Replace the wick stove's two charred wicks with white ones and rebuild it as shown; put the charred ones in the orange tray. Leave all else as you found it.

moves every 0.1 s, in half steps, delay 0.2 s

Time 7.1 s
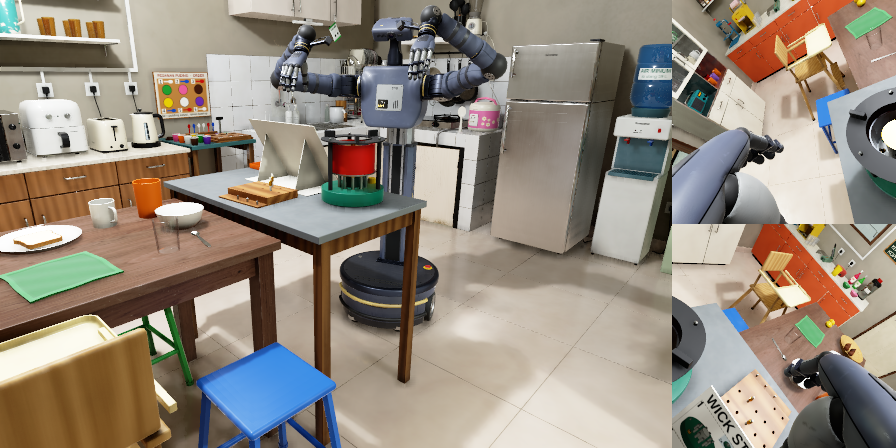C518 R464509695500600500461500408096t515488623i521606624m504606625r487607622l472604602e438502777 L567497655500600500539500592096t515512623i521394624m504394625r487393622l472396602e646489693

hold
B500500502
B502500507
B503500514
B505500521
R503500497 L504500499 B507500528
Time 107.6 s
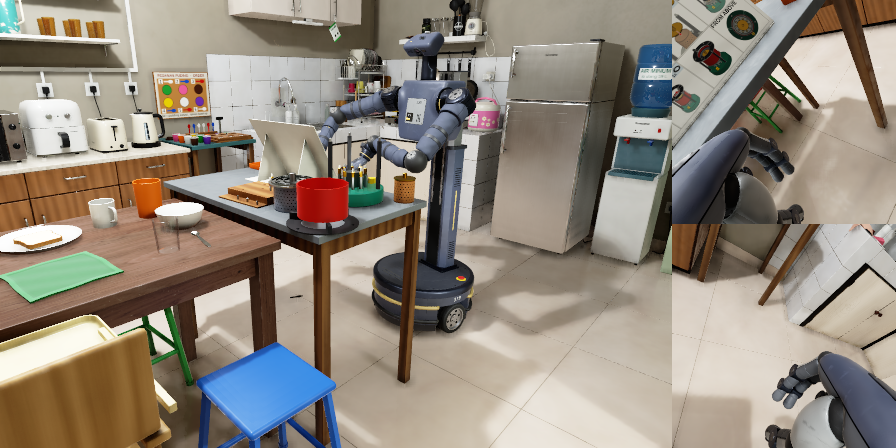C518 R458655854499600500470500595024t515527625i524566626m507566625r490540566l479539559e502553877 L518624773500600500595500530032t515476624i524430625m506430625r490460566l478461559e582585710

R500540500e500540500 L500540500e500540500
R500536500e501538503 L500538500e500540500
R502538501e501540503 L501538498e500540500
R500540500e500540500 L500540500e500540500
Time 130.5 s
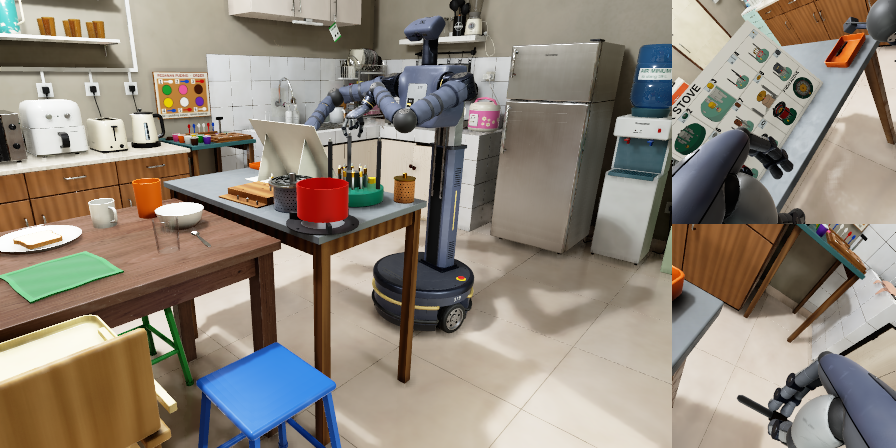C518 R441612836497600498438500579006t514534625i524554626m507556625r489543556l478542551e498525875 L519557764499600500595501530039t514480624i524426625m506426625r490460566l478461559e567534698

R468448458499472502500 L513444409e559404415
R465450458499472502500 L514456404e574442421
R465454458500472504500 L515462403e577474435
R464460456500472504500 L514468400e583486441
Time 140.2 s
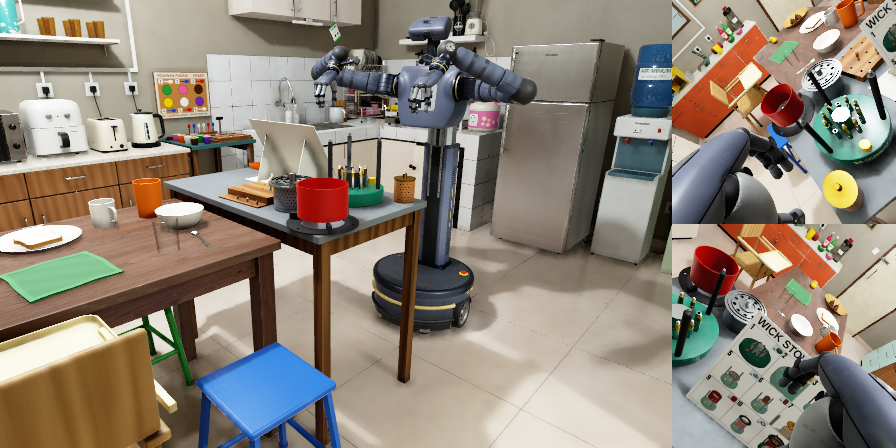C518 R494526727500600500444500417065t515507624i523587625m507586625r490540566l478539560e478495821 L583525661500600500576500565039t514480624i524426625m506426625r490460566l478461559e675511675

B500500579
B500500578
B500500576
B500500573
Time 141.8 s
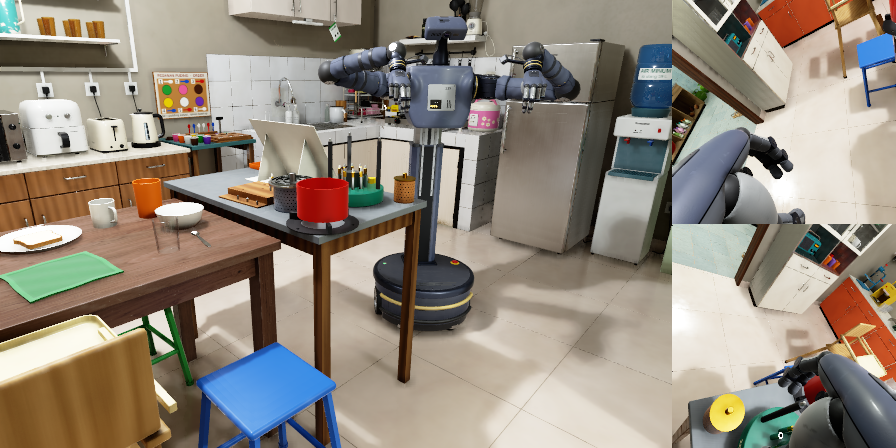C518 R560525670500600500503500400065t515507624i523587625m507586625r490540566l478539560e492495736 L670525667500600500523500597039t514480624i524426625m506426625r490460566l478461559e737511732

R506502490 L506506492 B537501543
B546502552
R505502494 B553503561
B558504568
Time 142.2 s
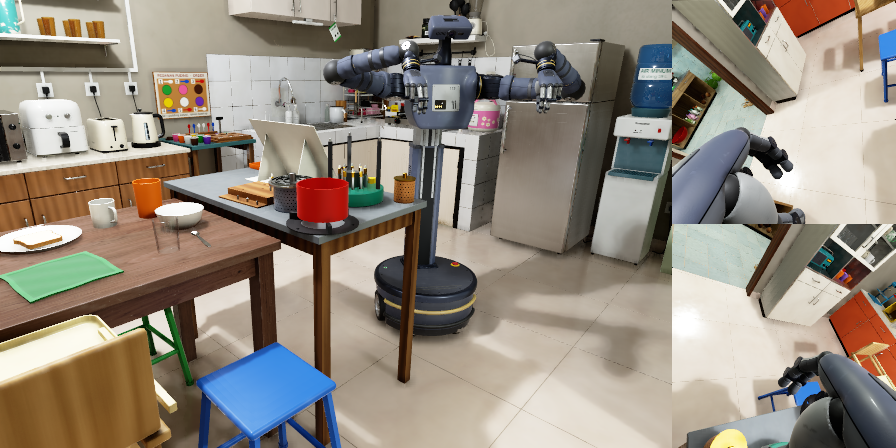C518 R578525648500600500515500401065t515507624i523587625m507586625r490540566l478539560e502495706 L688525660500600500511500599039t514480624i524426625m506426625r490460566l478461559e746511732

R504500501 L504500501 B562504571
B564504572
R504500499 B564504572
B561504571
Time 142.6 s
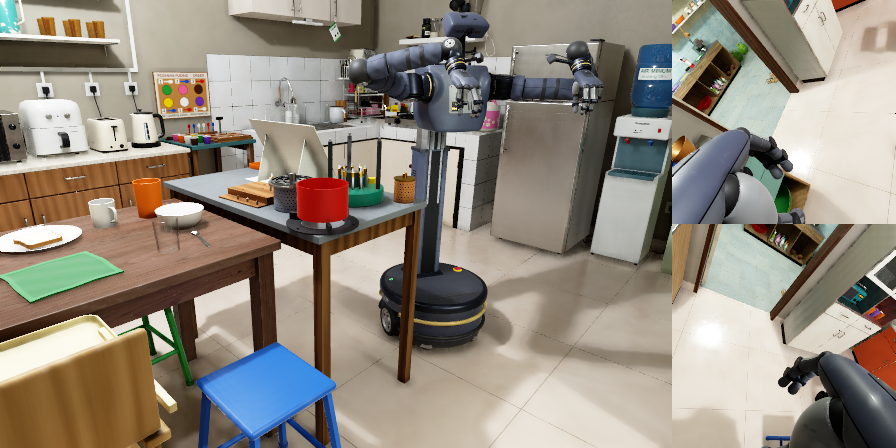C518 R616525616500600500537500407065t515507624i523587625m507586625r490540566l478539560e529495656 L720525652500600500489500599039t514480624i524426625m506426625r490460566l478461559e761511735

B557504566
B552503559
B544503549
R496498502 L496498502 B535502540
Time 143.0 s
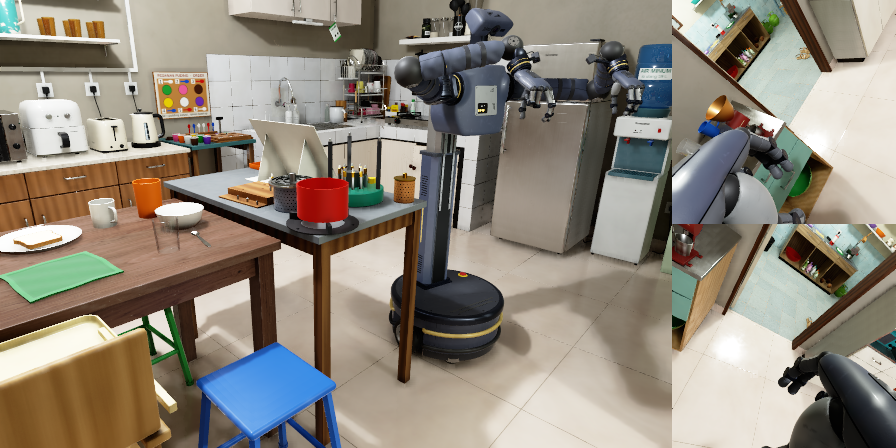C518 R658526594500600500555500416065t515507624i523587625m507586625r490540566l478539560e564495616 L753525651500600500469500595039t514480624i524426625m506426625r490460566l478461559e775511741

B525501528
R492496504 B514501515
L492496501 B505501504
B504501496
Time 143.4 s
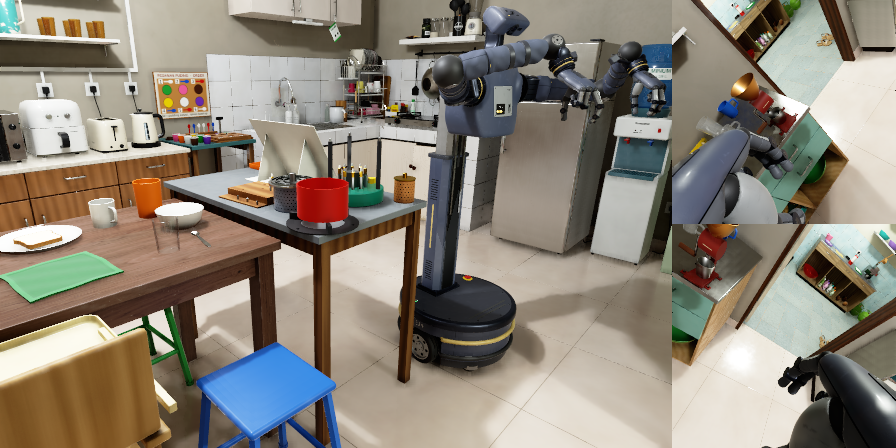C518 R678526587500600500563501422065t515507624i523587625m507586625r490540566l478539560e582495600 L767526652499600500460500592039t514480624i524426625m506426625r490460566l478461559e780511744

R495498503 B508501490
B514501484
R505504494 B519500477
R502504494 B524500469
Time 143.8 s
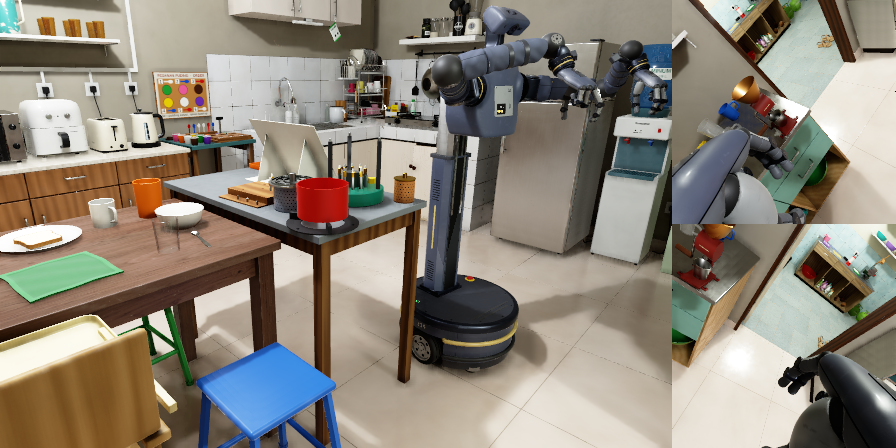C518 R675525585500600500561500421065t515507624i523587625m507586625r490540566l478539560e581495599 L766525647500600500462500592039t514480624i524426625m506426625r490460566l478461559e783511738

L497500498500502500500 B528500463
R496500499 B533499458
B538499451
B542498446
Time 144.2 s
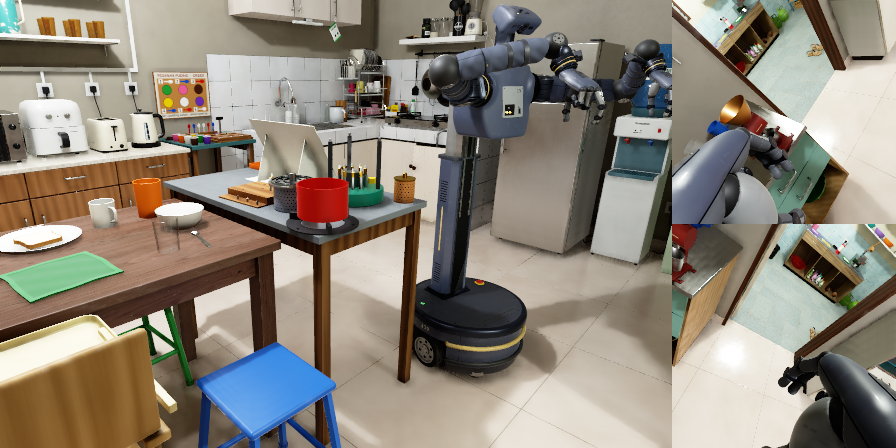C518 R669525572500600500553500415065t515507624i523587625m507586625r490540566l478539560e576495596 L765525625500600499472501596039t514480624i524426625m506426625r490460566l478461559e791511715

L501502494 B546498441
B550497437
R496500498 B553496434
B556496430
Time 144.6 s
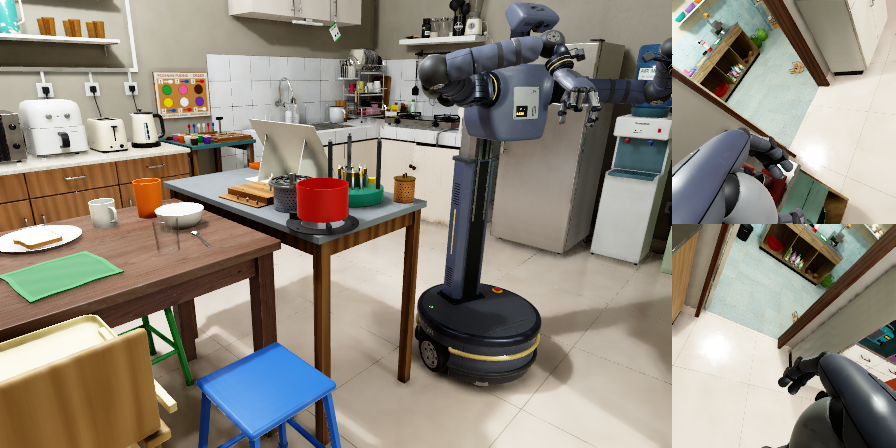C518 R655525553500600500538500407065t515507624i523587625m507586625r490540566l478539560e567495592 L759525589500600500488500599039t514480624i524426625m506426625r490460566l478461559e798511673

B559495428
B562495425
L497500497 B565495424
B567494423
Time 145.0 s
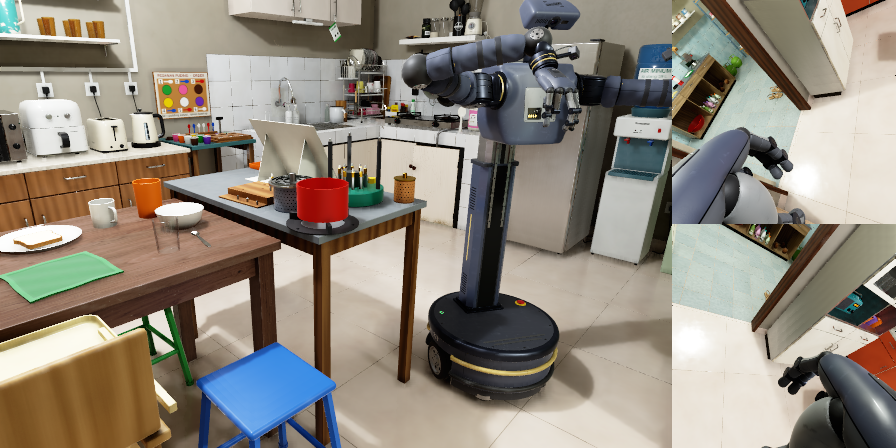C518 R631525533500600500516500401065t515507624i523587625m507586625r490540566l478539560e554495590 L740525545500600500511500599039t514480624i524426625m506426625r490460566l478461559e797511619

B569494420
B570494420
B570494420
B571494418
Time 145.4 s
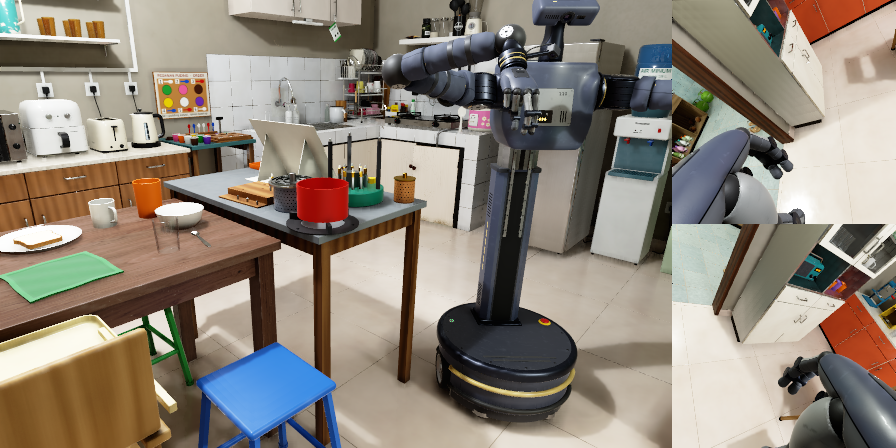C518 R599525516500600500492500400065t515507624i523587625m507586625r490540566l478539560e539495591 L708525501500600500535500594039t514480624i524426625m506426625r490460566l478461559e782511558

R496500503 B571494419
B571493419
B571493419
B570494422
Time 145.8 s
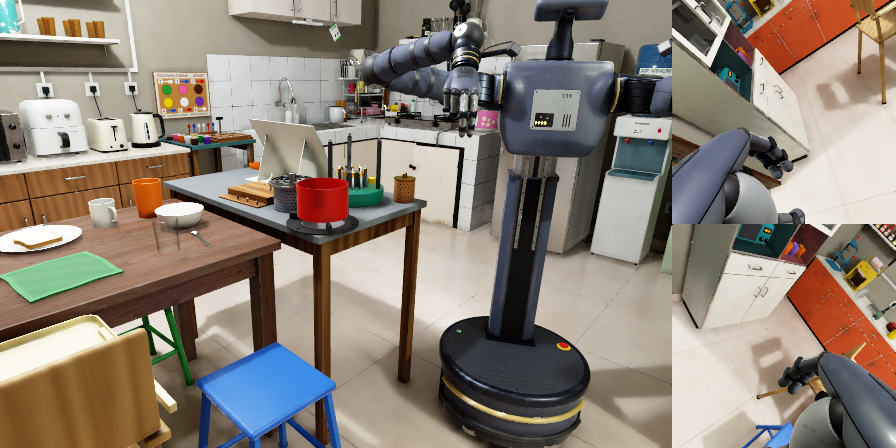C518 R563525507500600500466500406065t515507624i523587625m507586625r490540566l478539560e524495595 L664525464500600500558500581039t514480624i524426625m506426625r490460566l478461559e750511500

B568494424
B567494424
B565494426
B562495430
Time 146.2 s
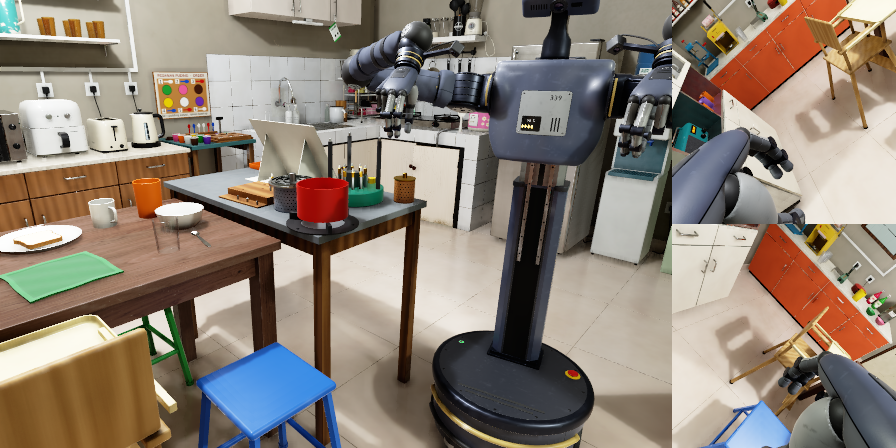C518 R527525508500600500444500417065t515507624i523587625m507586625r490540566l478539560e512495603 L614525441500600500576500564039t514480624i524426625m506426625r490460566l478461559e707511454

R500500503 B560495433
L503498503 B557495436
B554496440
B551496447
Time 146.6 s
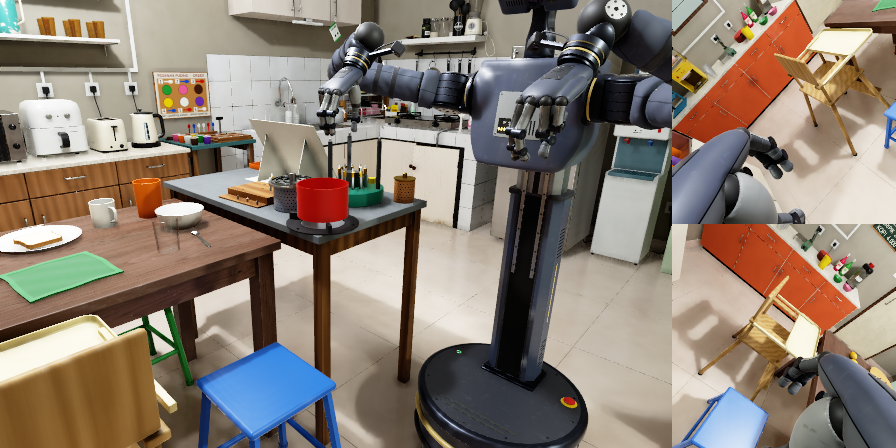C518 R496526517500600500426500432065t515507624i523587625m507586625r490540566l478539560e502495612 L566525432500600500589500546039t514480624i524426625m506426625r490460566l478461559e659511424

R502498501 B547497451
B542497455
B538498461
R503498502 B535498466
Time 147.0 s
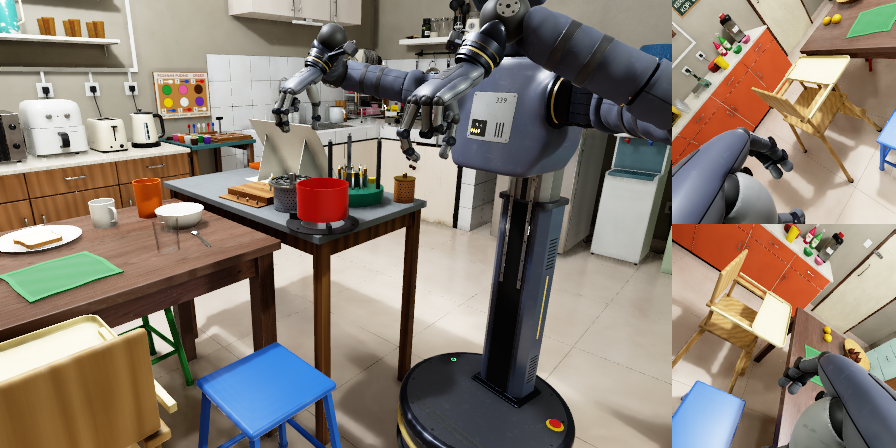C518 R473526528500600500416500446065t515507624i523587625m507586625r490540566l478539560e497495621 L527526432500600500596500529039t514480624i524426625m506426625r490460566l478461559e618511408

L504498500 B530499472
B525499477
B520499483
R505498498 L506498501 B516499487
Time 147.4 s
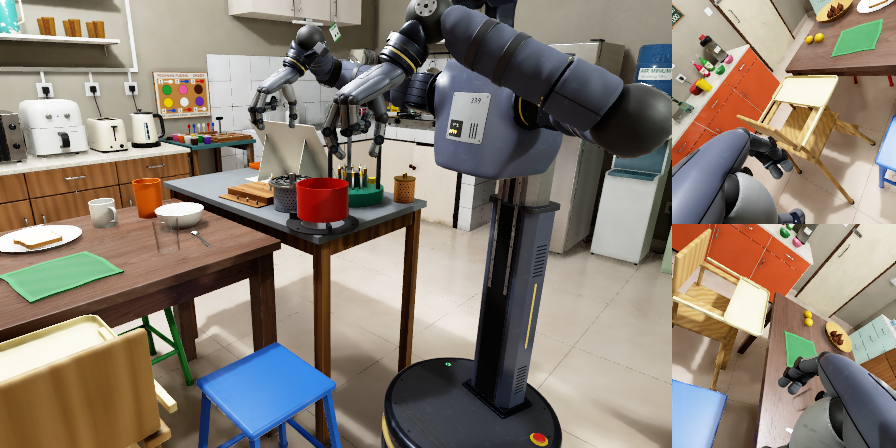C518 R459526537500600500410500456065t515507624i523587625m507586625r490540566l478539560e493495627 L503525435500600500598500518039t514480624i524426625m506426625r490460566l478461559e590511402

L504498500 B511499492
B505500496
B501500497
B500500493
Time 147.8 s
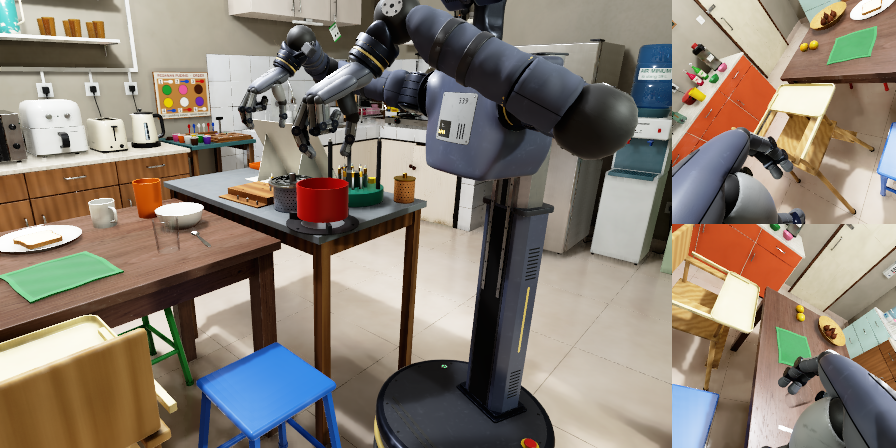C518 R455526539500600500409500459065t515507624i523587625m507586625r490540566l478539560e491495628 L495525436500600500599500515039t514480624i524426625m506426625r490460566l478461559e582511400

B501500485
L499500502 B501500477
B502499471
R498500504 L497500503 B503499465
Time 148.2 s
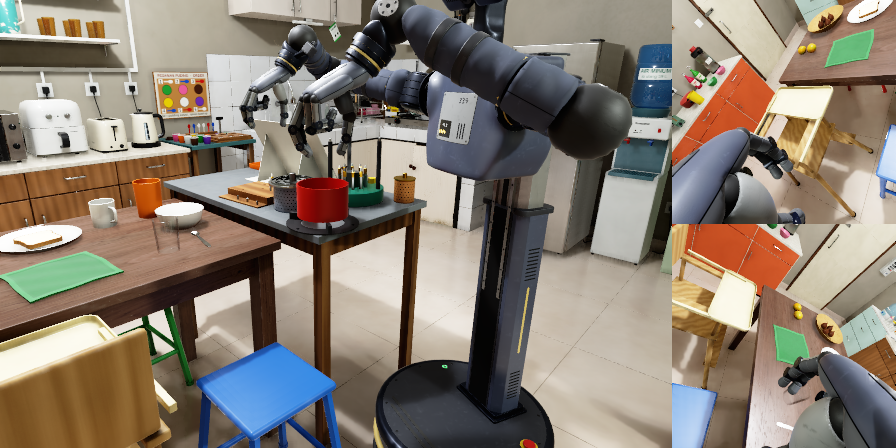C518 R455525544500600500407500462065t515507624i523587625m507586625r490540566l478539560e494495631 L492525440500600500599500512039t514480624i524426625m506426625r490460566l478461559e576511400

B503499460
B503499456
B504499450
R499500502 B504499444
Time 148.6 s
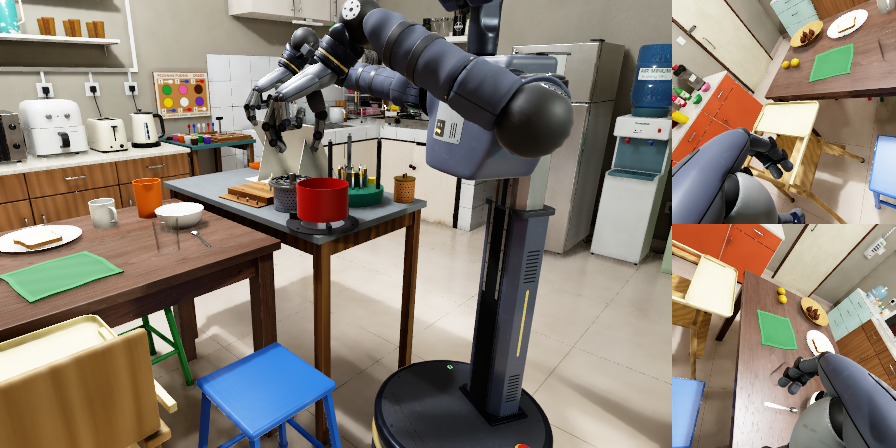C518 R456525564500600500403500476065t515507624i523587625m507586625r490540566l478539560e505495643 L477525456500600500600500498039t514480624i524426625m506426625r490460566l478461559e558511403

B504499439
B505499435
B505499431
L500500502 B505499428
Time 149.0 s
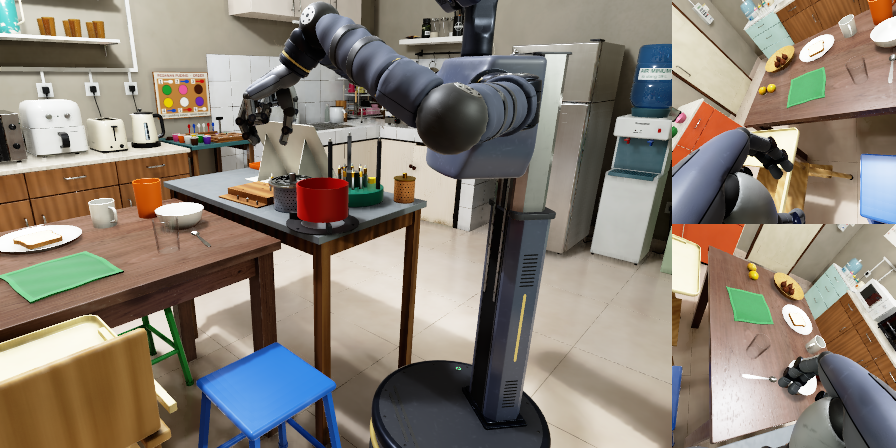C518 R462525590500600500400500495065t515507624i523587625m507586625r490540566l478539560e525495658 L461525480500600500598500478039t514480624i524426625m506426625r490460566l478461559e531511413

R502500500 B505499424
B505499422
B505499420
B505499419
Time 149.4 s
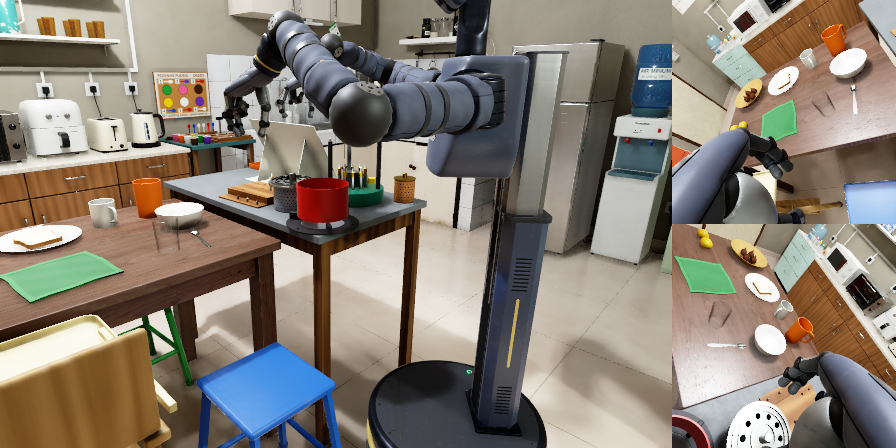C518 R475526620500600500402500519065t515507624i523587625m507586625r490540566l478539560e552495671 L449525513500600500590500455039t514480624i524426625m506426625r490460566l478461559e501511431

B505499419
B506498419
B506498419
R501500502 B505498421
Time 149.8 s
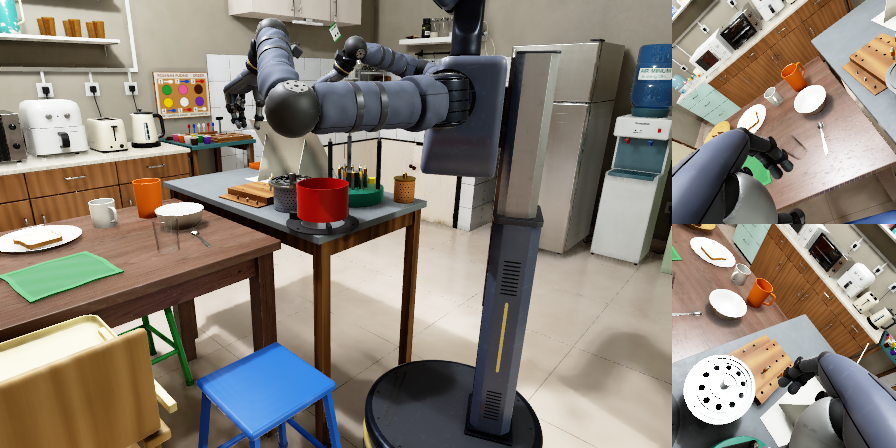C518 R495525645500600500409500540065t515507624i523587625m507586625r490540566l478539560e585495677 L445525546500600500577500437039t514480624i524426625m506426625r490460566l478461559e474511458

B504498423
B504498424
B505498427
B504498431
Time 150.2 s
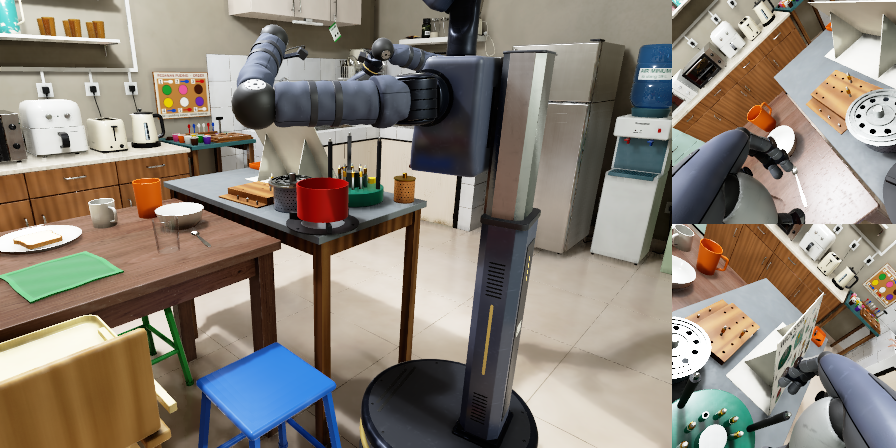C518 R521526665500600500421500561065t515507624i523587625m507586625r490540566l478539560e616495675 L449525582500600500560500420039t514480624i524426625m506426625r490460566l478461559e456511489

B504498436
B503498439
R500498497 B503498443
B503498449
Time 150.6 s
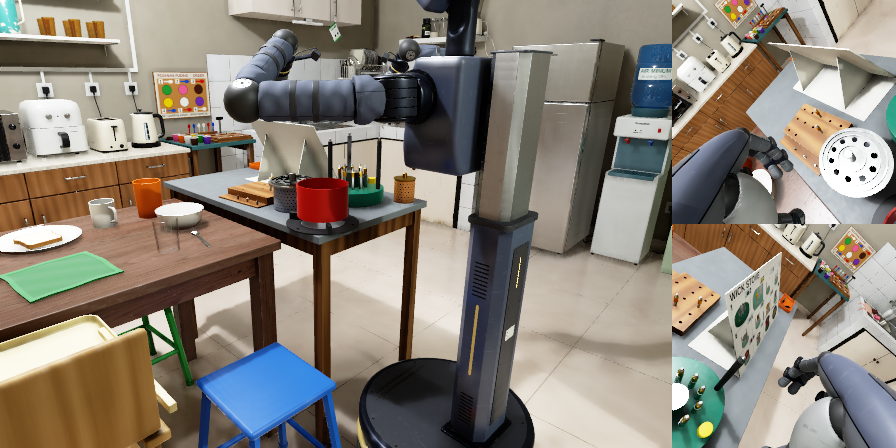C518 R546526678500600500435500576065t515507624i523587625m507586625r490540566l478539560e641495667 L458525610500600500542500409039t514480624i524426625m506426625r490460566l478461559e447511518

B503498455
R497500500 L498500499 B502498461
B502498467
B501498473
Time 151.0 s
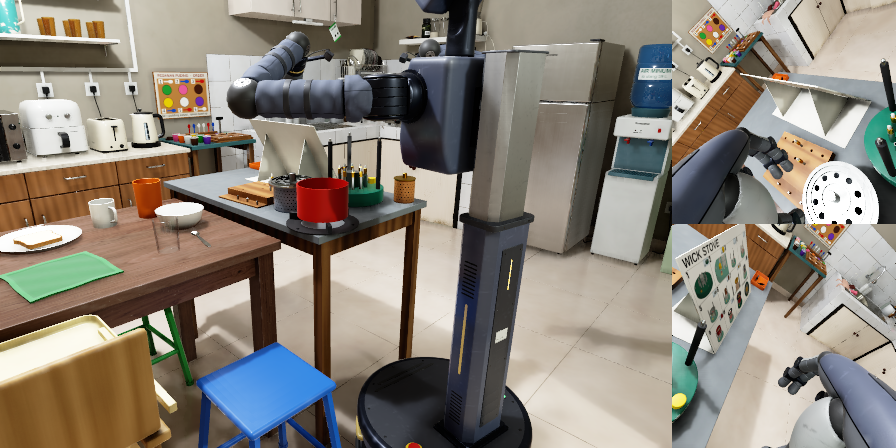C518 R565526683500600500446500584065t515507624i523587625m507586625r490540566l478539560e657495659 L469525629500600500529500404039t514480624i524426625m506426625r490460566l478461559e444511539

B501498481
L499500497 B500498487
R497500498 L497500496
hold
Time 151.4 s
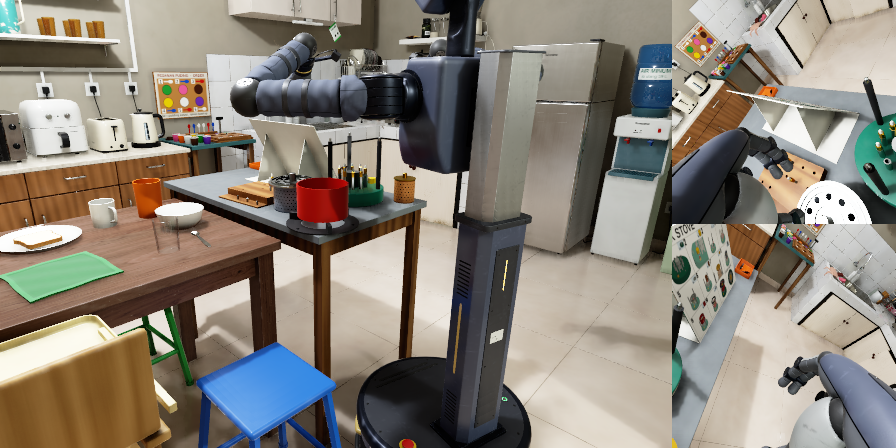C518 R573526684500600500452500588065t515507624i523587625m507586625r490540566l478539560e664495655 L474525636500600500523500403039t514480624i524426625m506426625r490460566l478461559e444511547

hold
hold
R502500501
hold
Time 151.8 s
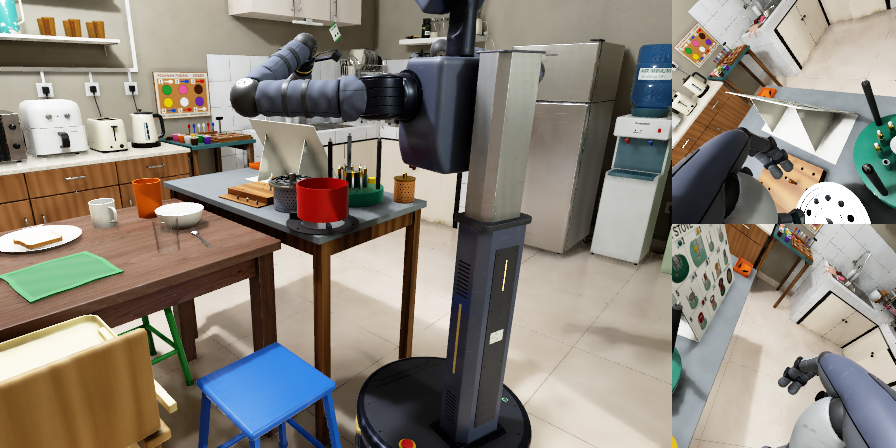C518 R573525684500600500452500588065t515507624i523587625m507586625r490540566l478539560e664495655 L474525635500600500523500403039t514480624i524426625m506426625r490460566l478461559e444511547

hold
hold
Rt500493500i500507500m500507500 L489516512 B500500500
Rt500485500i500512501m500515500 L478534527
L467552544500502500500
